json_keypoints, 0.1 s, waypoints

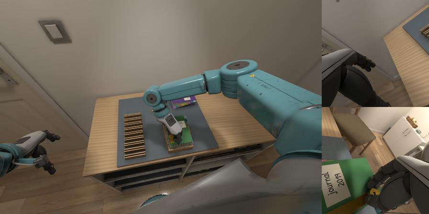R 354 -192 118, 1 -1 -100, -95 -32 -1, 16, tips 13 32 124, 23 58 124, 9 69 127. L 401 236 235, 0 0 -100, -100 0 0, 96, tips 15 12 123, 21 -106 124, 4 -106 125. Base. Head -23 50. Camera 118 -32 664, 59 -25 -77, -39 -92 0
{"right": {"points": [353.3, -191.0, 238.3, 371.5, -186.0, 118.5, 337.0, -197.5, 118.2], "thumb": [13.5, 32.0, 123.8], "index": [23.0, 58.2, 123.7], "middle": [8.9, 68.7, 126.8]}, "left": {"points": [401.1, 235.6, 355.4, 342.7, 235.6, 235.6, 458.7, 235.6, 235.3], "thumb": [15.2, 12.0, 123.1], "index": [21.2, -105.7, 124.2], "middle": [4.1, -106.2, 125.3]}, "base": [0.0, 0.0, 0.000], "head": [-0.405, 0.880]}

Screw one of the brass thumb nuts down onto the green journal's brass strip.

{"right": {"points": [352.1, -186.5, 237.5, 362.9, -185.6, 117.6, 342.9, -186.1, 117.5], "thumb": [16.1, 43.4, 120.5], "index": [22.9, 57.3, 123.4], "middle": [6.2, 57.1, 122.3]}, "left": {"points": [400.5, 236.9, 355.3, 342.6, 236.9, 235.3, 458.6, 236.9, 235.3]}, "base": [-0.6, 0.2, 0.000], "head": [-0.389, 0.883]}
